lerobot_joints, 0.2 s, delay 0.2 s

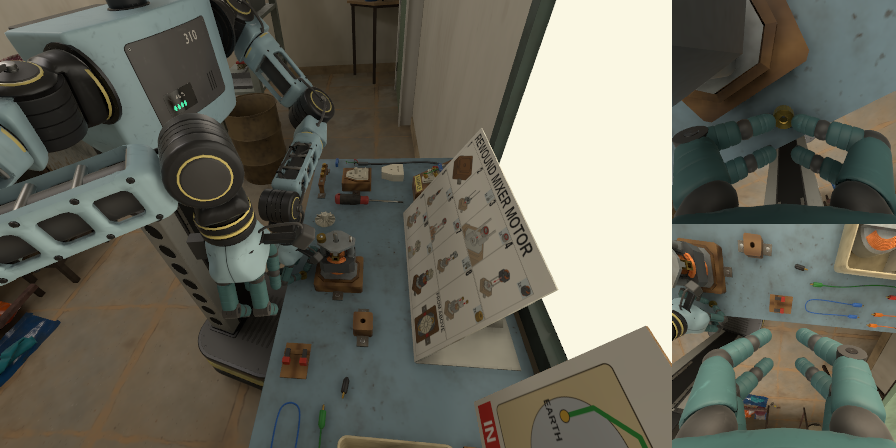R joints 74 75 -71 121 -92 95 -66, 403 -299 251, 0 0 -100, 37 -93 1, 24, tips 19 -20 131, 19 20 131, -19 21 131, -19 -20 131. L joints 45 0 -90 81 46 -83 156, 319 -92 0, 0 -1 -100, -31 -95 1, 13, tips 19 14 109, 19 -15 109, -19 -15 109, -19 15 109. Torso joints 777. Base. Camera 611 -478 619, -29 65 -70, 94 34 -7
{"right_j1.pos": 74.0, "right_j2.pos": 74.6, "right_j3.pos": -71.1, "right_j4.pos": 121.2, "right_j5.pos": -92.4, "right_j6.pos": 95.0, "right_j7.pos": -65.7, "right_grip.pos": 22, "right_thumb_x.pos": 18.7, "right_thumb_y.pos": -20.3, "right_thumb_z.pos": 131.1, "right_index_x.pos": 18.6, "right_index_y.pos": 20.3, "right_index_z.pos": 131.3, "right_middle_x.pos": -18.6, "right_middle_y.pos": 20.6, "right_middle_z.pos": 130.6, "right_ring_x.pos": -18.6, "right_ring_y.pos": -20.3, "right_ring_z.pos": 130.7, "left_j1.pos": 45.4, "left_j2.pos": -0.2, "left_j3.pos": -90.2, "left_j4.pos": 81.2, "left_j5.pos": 45.7, "left_j6.pos": -83.4, "left_j7.pos": 156.1, "left_grip.pos": 12, "left_thumb_x.pos": 18.6, "left_thumb_y.pos": 14.0, "left_thumb_z.pos": 109.0, "left_index_x.pos": 18.6, "left_index_y.pos": -15.1, "left_index_z.pos": 109.1, "left_middle_x.pos": -18.6, "left_middle_y.pos": -15.0, "left_middle_z.pos": 109.1, "left_ring_x.pos": -18.6, "left_ring_y.pos": 15.0, "left_ring_z.pos": 109.0, "t1.pos": 777.2, "forward.pos": 0.0, "left.pos": 0.0, "turn_left.pos": 0.0}

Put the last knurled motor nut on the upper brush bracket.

{"right_j1.pos": 74.0, "right_j2.pos": 74.6, "right_j3.pos": -71.1, "right_j4.pos": 121.1, "right_j5.pos": -92.4, "right_j6.pos": 95.0, "right_j7.pos": -65.7, "right_grip.pos": 22, "right_thumb_x.pos": 18.9, "right_thumb_y.pos": -20.2, "right_thumb_z.pos": 130.5, "right_index_x.pos": 18.6, "right_index_y.pos": 19.9, "right_index_z.pos": 130.5, "right_middle_x.pos": -18.6, "right_middle_y.pos": 21.2, "right_middle_z.pos": 130.6, "right_ring_x.pos": -18.6, "right_ring_y.pos": -20.6, "right_ring_z.pos": 130.8, "left_j1.pos": 45.4, "left_j2.pos": -0.2, "left_j3.pos": -90.2, "left_j4.pos": 81.1, "left_j5.pos": 45.8, "left_j6.pos": -83.4, "left_j7.pos": 156.1, "left_grip.pos": 12, "left_thumb_x.pos": 18.6, "left_thumb_y.pos": 14.1, "left_thumb_z.pos": 109.3, "left_index_x.pos": 18.6, "left_index_y.pos": -15.4, "left_index_z.pos": 109.4, "left_middle_x.pos": -18.6, "left_middle_y.pos": -7.2, "left_middle_z.pos": 109.1, "left_ring_x.pos": -18.6, "left_ring_y.pos": 7.2, "left_ring_z.pos": 109.0, "t1.pos": 777.2, "forward.pos": 0.0, "left.pos": 0.0, "turn_left.pos": 0.0}
